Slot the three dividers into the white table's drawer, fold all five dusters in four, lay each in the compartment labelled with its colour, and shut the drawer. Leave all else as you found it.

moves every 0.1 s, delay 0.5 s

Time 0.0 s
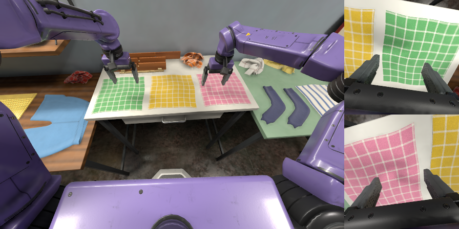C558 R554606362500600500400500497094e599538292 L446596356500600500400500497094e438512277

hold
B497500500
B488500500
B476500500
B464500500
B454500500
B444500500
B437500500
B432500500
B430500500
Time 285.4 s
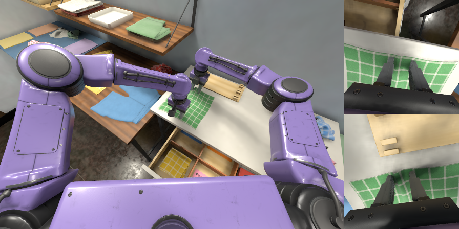C558 R538632375500600500584500445035e587567307 L509632331500600500416500555035e439541302

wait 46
R500502500499500500490 L500502500500500500490
hold
hold
hold
hold
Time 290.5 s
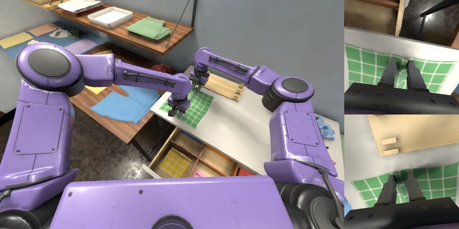C558 R538632375500600501584500445027e587566307 L509632331500600500416500555027e439541302

R500502501500500500493 L500502500500500500492
hold
R500502501500500500497
hold
L500502500499500500495
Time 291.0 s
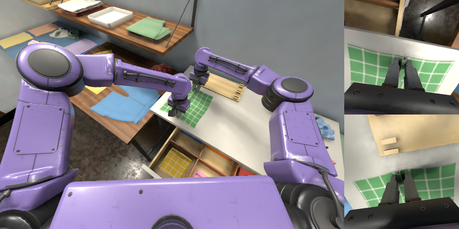C558 R538632375500600500584500445017e587566308 L509632331500600500416500555017e439541302

hold
hold
hold
hold
hold
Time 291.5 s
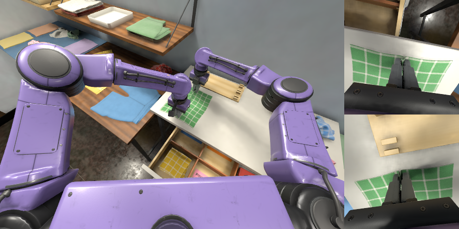C558 R538632375500600500584500445008e586566308 L509632331500600500416500555002e439541302

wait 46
R501491500 L500491501
R501480500e502493499 L500480501
R500469500e502488498 L500469501
R499462500e501485497 L500463499
R500461499e500485498 L499462499
R500461500 L499462499
R500462500 L500462500
R500463500 L500462500e496485491
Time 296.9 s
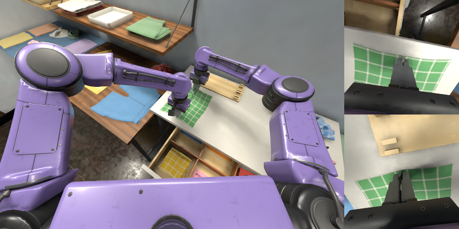C558 R538629374500600500584500445008e587565307 L509629330500600499416501555002e438539300

R500463500 L500462500e497486491
R501465499 L501465499e498488492
R506482496 L506482496e503494496
R512501492 L512501492
R519518488 L519518488
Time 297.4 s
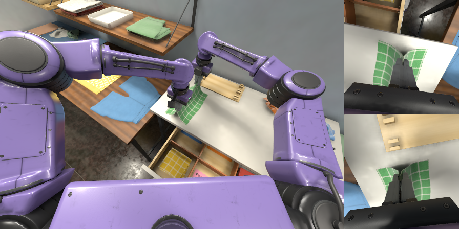C558 R538614375500600500583500445008e587558306 L509615330500600500416501555002e436532297

R523526485 L523526485
R525528484 L525528483
R525528483 L525528483
R525527483 L525528483e523511505
R525528483 L525528483e523512505
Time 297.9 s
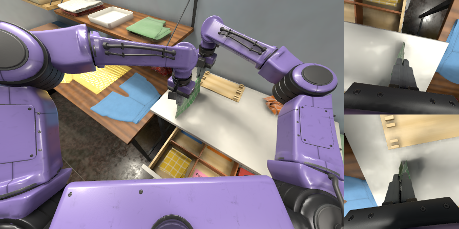C558 R539606374500600500584500445008e588555305 L510606330500600500416501555002e437530295

R525528483 L525528483e524513504
R525528483 L525528483e525512503
R524526484 L523526484e524511502
R522523485e521513485 L522523484e523511501
R521521486 L521521486e521511500
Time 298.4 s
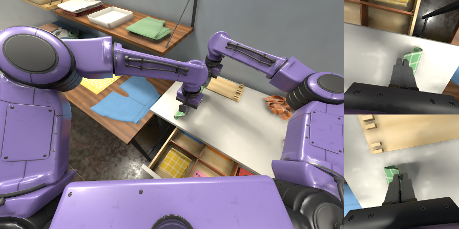C558 R549617367500600500584500445008e601559300 L520617323500600499416500555002e447534297

R519519487 L519519487e520511500
R514514490 L514514490
hold
hold
hold
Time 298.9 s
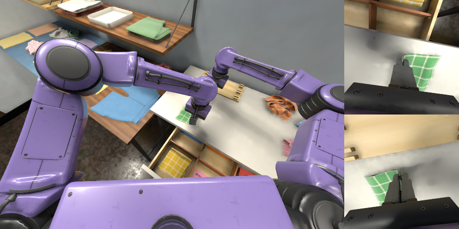C558 R558627361500600500584500445008e609564294 L529627317500600499416500555002e456538298

hold
hold
R497488502 L497489502
R494477504 L494477504
R491466506 L491467506
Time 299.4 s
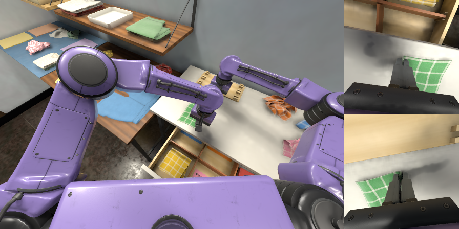C558 R563631358500600500584500445008e612566291 L534631314500600500416500555002e460540298

R488463507 L488463507e484484496
R484465510 L484465510e480486497
R479468514 L479468514e476488498
R474471517 L474471517e474489498
R471471519 L472471518e473489497
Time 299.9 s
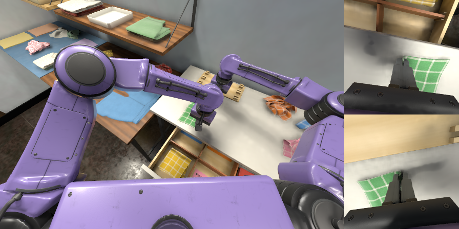C558 R562628359500600500584500445008e611564292 L533628314500600500416500555002e457537297

R471471519 L471472519e474490497
R471471518 L471472518e475490496
R472472518 L471472519e475491496
R473473517 L473473518e477493496
R479481513 L480480513
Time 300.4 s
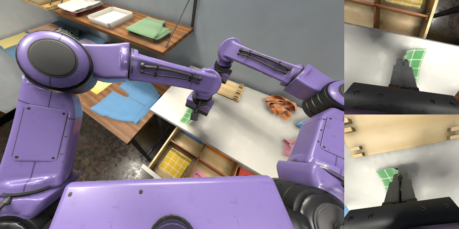C558 R555615363500600500584500445008e604558297 L526615319501600500416501555002e448532296

hold
R495495503
L499499501
hold
hold
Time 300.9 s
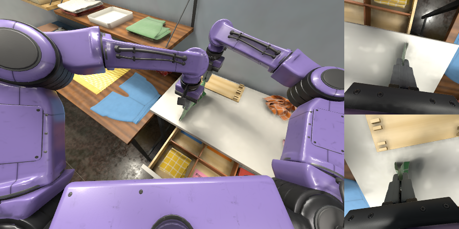C558 R545605370500600500584500445008e594554302 L516605326501600500416501555002e440529295

L499500500
R500500500
hold
hold
hold
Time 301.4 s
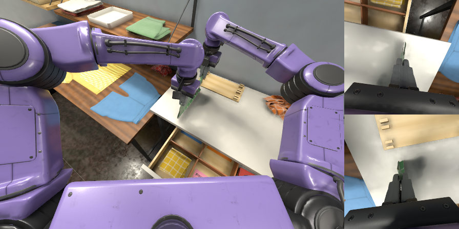C558 R542602372500600500584500445008e590553303 L513602328500600500416500555002e438529294

hold
hold
hold
Le495510507
Le490521514
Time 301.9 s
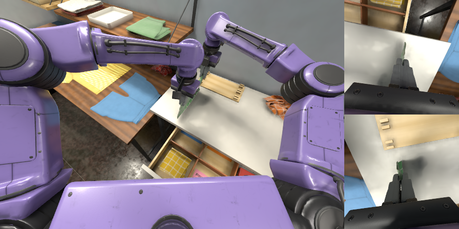C558 R542602372500600500584500445008e590553303 L513602328500600500416500555002e438529294

Le487532519
L500500500e487537520
R501502499 L501502500e490538518
R505509496 L505509497e497532515
R511516493 L510516493e505522510
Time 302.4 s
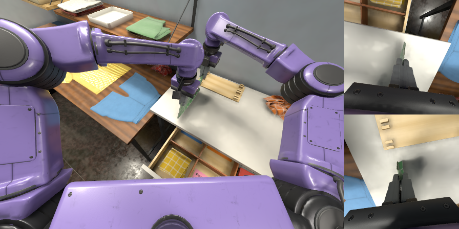C558 R542602372500600500584500445008e590553303 L513602328500600500416500555002e437531296

R516518489 L516518489e511513506
R520515487 L520515487e516506503
R522511485 L522511485e518503502
R522509485 L522509485e519502501
R522508485 L522508484e519502501
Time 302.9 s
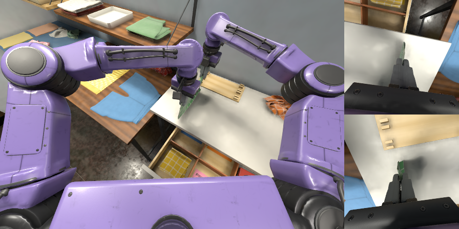C558 R543603371500600500583500445008e592553303 L514603327500600499416501555002e434544302

R522509485 L522508485e519502500
R522510486 L522510485e519503500
R521512486 L521512486e519506501
R521514486 L520514486
R520515486 L520515486
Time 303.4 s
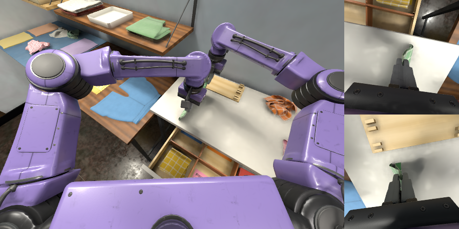C558 R550609366500600500584500445008e601556298 L521609322500600500416500555002e441545303

R520517487 L520517487
R519519487e518513486 L520519487
R519520487 L520521487
R519521487 L519521487
R519521487 L519521487
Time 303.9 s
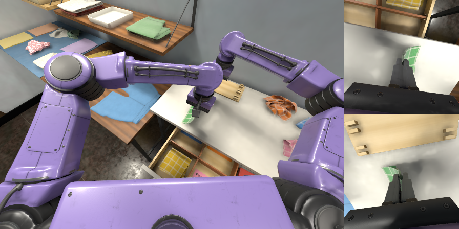C558 R558613361500600500584500445008e609558293 L529613317500600499416500555002e448547303

R519521487 L519521487e519511498
R519521487 L519521486e520513498
R520521487 L519521486e520515498
R520520486 L519520487501500500500
R519519487 L518519487
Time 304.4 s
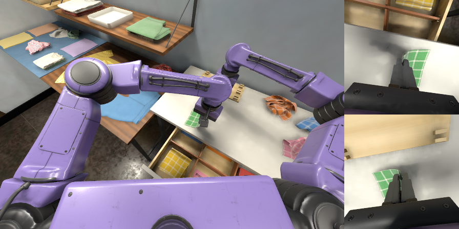C558 R565620356500600500584500445008e615562288 L536620312500600499416500555002e454550303

R513513491 L513513491
R508507495 L508507495
hold
hold
hold
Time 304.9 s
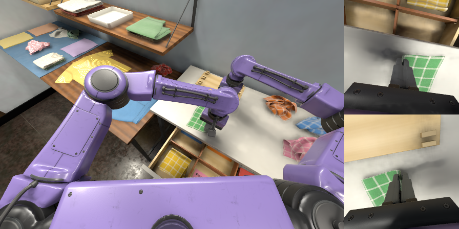C558 R574629351500600500584500445008e621566281 L545629306500600500416500555002e464555302

R500486500 L500486500
R500473500 L500472500
R499460500 L500460500e495482497
R499455499 L499455499
R499454500 L499455499
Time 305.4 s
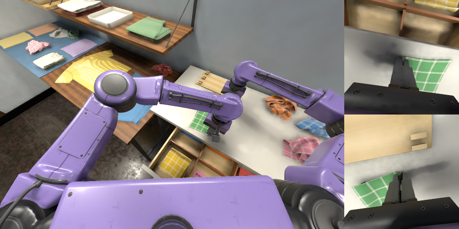C558 R576631349500600500584500445008e623567279 L547632305500600500416500555002e466556301

R500454500 L499455500
R500455500 L500455500e498480493
R500457500 L500457500e498482493
R500468500 L500468500
L500481500
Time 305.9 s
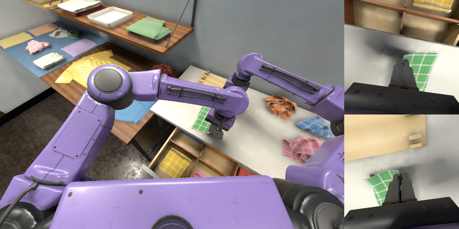C558 R576620349500600500584500445008e623562279 L547620305500600500416500555002e465550300

R500493500
L500498500
hold
hold
hold
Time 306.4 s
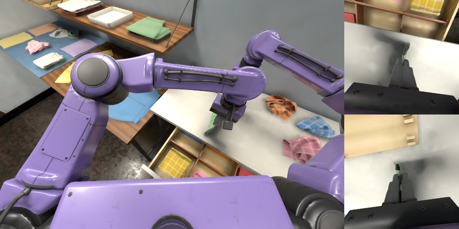C558 R576605349500600500584500445008e622557279 L547605305500600500416500555002e464543298

hold
hold
hold
hold
hold
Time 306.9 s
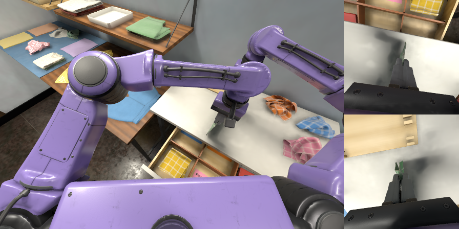C558 R576603349500600500584500445008e621557279 L547603305500600500416500555002e464543297

hold
R495506503 L495507503
R490513507 L490513506
R483516511e491505514 L483516511
R478515514e487505519 L478515515
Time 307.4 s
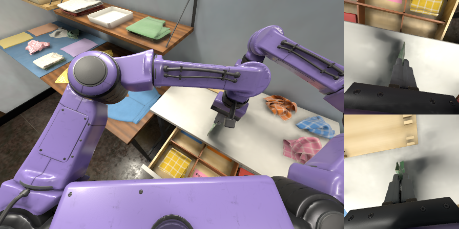C558 R576603349500600500584500445008e621557279 L547603305500600500416500555002e464543297

R476513516 L476513516
R475512516 L475512516e477508510
R477512515 L477512515
R478514514 L479514514
R480515513 L480515512
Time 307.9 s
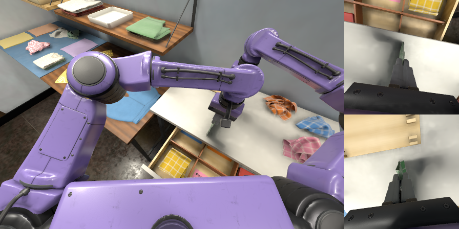C558 R574606351500600500584500445008e620557281 L545606306500600500416500555002e462544299

R481516512 L481516512
R481517512 L481517512
R480519512 L480519512
R480521513 L480520513e483514506
R481521513 L480521513
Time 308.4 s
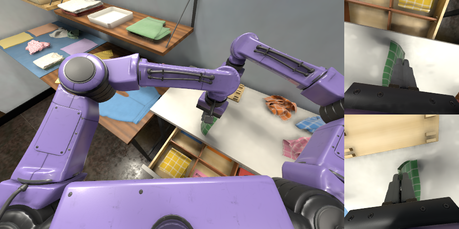C558 R565611356500600500584500445008e614559288 L536611312500600500416500555002e453547302

R481521513 L480522513
R481521512 L481521513
R480521512 L481521512
R480521513 L480520513
R480520513 L480520513
